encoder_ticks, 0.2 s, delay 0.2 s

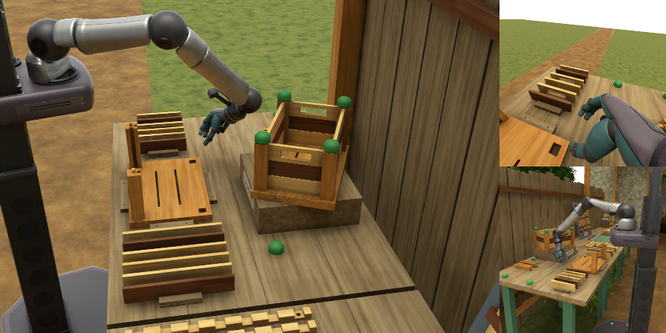R joints 38 81 31 67 1 70 -88, 486 -53 90, -52 11 -85, 22 97 -1, 49, tips 15 15 124, 24 78 126, 6 79 125, -10 40 66, -21 39 59. Torso joints 839. Base. Camera -93 -1647 977, 36 78 -51, 91 -42 1
2476,2967,2403,2808,2057,2847,1044,49,15,15,124,24,78,126,6,79,125,-10,40,66,-21,39,59,839,0,0,2048

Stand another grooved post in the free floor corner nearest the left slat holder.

2481,2952,2450,2807,2037,2667,944,49,15,14,125,24,78,126,7,79,126,-10,40,66,-21,39,59,839,0,0,2048
